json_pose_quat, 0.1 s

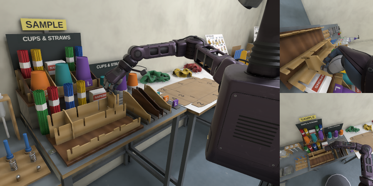R 565 -156 141, 43 -12 -90, 16 99 -6, 2, tips 13 30 105, 18 45 106, 4 44 104, -11 39 102, -23 40 92. Base. Camera 116 448 452, 41 -82 -39, -88 -47 5
{"arm": {"position": [0.565, -0.156, 0.141], "rotation": [0.223, 0.071, 0.971, -0.048], "gripper": 0.002, "thumb": [0.013, 0.030, 0.105], "index": [0.018, 0.045, 0.106], "middle": [0.004, 0.044, 0.104], "ring": [-0.011, 0.039, 0.102], "little": [-0.023, 0.040, 0.092]}, "base": [0.000, 0.000, 0.000]}

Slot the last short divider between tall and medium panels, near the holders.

{"arm": {"position": [0.565, -0.157, 0.136], "rotation": [0.218, 0.047, 0.974, -0.050], "gripper": 0.000, "thumb": [0.014, 0.040, 0.101], "index": [0.017, 0.038, 0.104], "middle": [0.003, 0.045, 0.104], "ring": [-0.010, 0.037, 0.101], "little": [-0.023, 0.041, 0.092]}}
